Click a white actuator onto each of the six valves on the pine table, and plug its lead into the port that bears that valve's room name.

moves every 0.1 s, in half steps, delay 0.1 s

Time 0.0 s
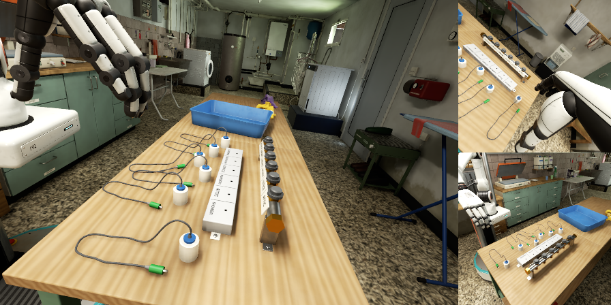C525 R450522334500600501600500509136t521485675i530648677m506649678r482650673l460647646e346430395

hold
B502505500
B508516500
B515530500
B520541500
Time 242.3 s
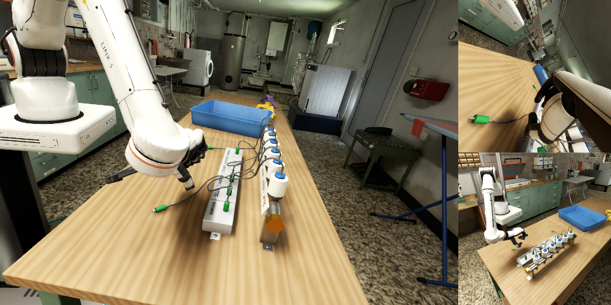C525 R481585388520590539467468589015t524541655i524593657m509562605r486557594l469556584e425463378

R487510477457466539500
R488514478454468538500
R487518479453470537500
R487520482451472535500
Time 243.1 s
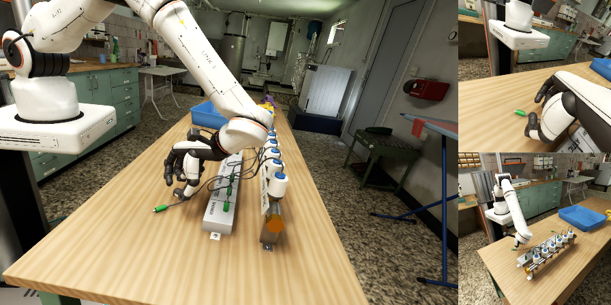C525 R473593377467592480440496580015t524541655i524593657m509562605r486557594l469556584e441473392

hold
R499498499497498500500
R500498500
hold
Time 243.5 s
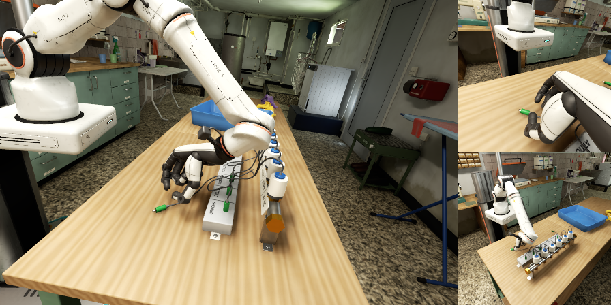C525 R472594376463588470437500577015t524541655i524593657m509562605r486557594l469556584e443475394

hold
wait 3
R497498503
hold
hold
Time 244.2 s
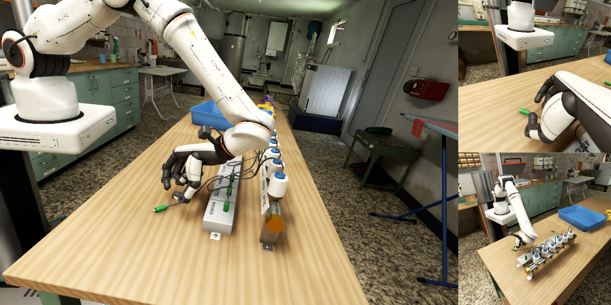C525 R473595376464588470437500577015t524541655i524593657m509562605r486557594l469556584e443475395

hold
R489522494
R479542489500498500500
R477550486
R482542489
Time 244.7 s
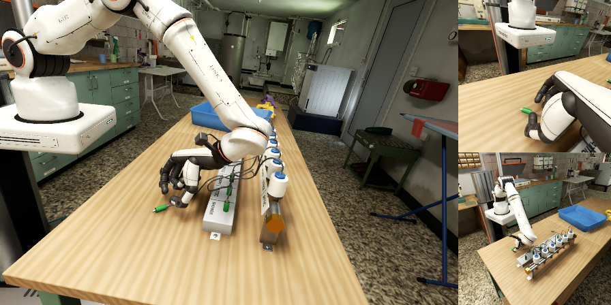C525 R470599375463588470436499577015t524541655i524593657m509562605r486557594l469556584e444477394

R488532492
R493522495500498497500
R496512498
Rt500499500
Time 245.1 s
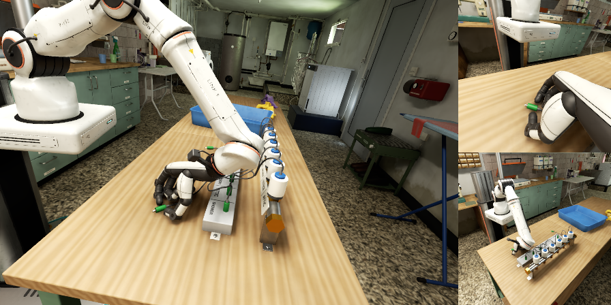C525 R468606373464588470436500576015t524541654i524593656m509562605r486557594l469556584e445480392

Rt500503499i500496499m500500498r500500498l501500498
Rt500507498i501493498m500500495r500500496l501501496
R497506500t500509498i501491498r500500496
R497502500i501495499m500500495r500500496l501501496
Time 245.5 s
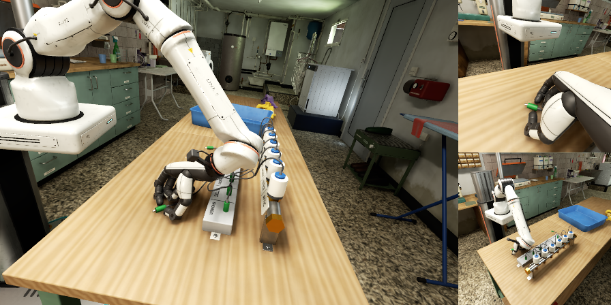C525 R468607373465589470435500576009t525545652i525588654m509562601r486557591l470556582e445480392

Rt500504500i501497500m500500496r500500496l501501497
R496498501t500503500i500497500m500500496r500501496l501501497
Rt500504500i500496500m500500496r500501496l500501497
Rt500504499i500495499m500500496r500501496l500501497
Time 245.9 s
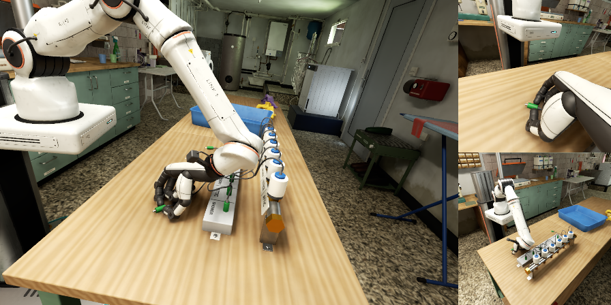C525 R468607373465589470435500576001t525550652i526584654m509562597r486557587l470557578e445480392

Rt500502500i501497500m500500496r500501496l500501497
Rt500501501i500499501m500501496r499501496l500501497
Rr499501497
Rt500502500i500498499m500502498r499502498
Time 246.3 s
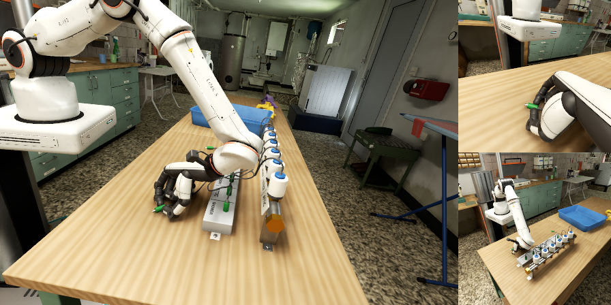C525 R468607373465589470435500576000t525551653i526582655m509563591r486558581l469559573e445480392

R499496501t500503499i501497499l500500499
R499490501t500504499i501496499r500502499
R497482500i500497499r500502499
R499476499t500502500i500497500
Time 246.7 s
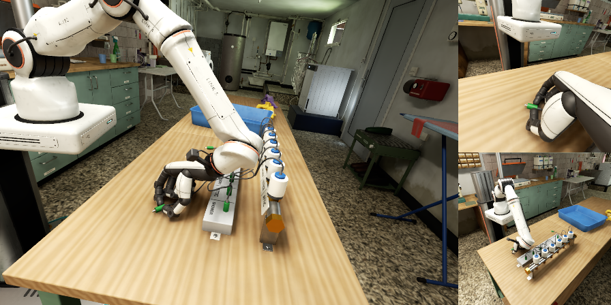C525 R468606373465589470435500576000t525551653i526582655m509564589r486560580l469559572e444479392

R500470500t500503500i500497499
R499470501l501500501
R499480501t500504499m500500501r500500501
hold
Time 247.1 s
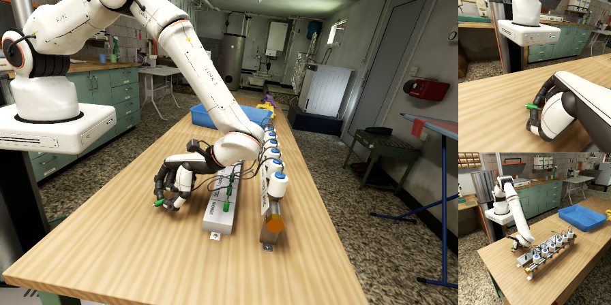C525 R468600373465589470435500576001t525551654i526582656m509564589r486561580l469559573e442475393

hold
R501486501509508495500t501504498i501495498
R501472504519516486500t501507497i501493497
R504464510530524476500t502510496i502491496
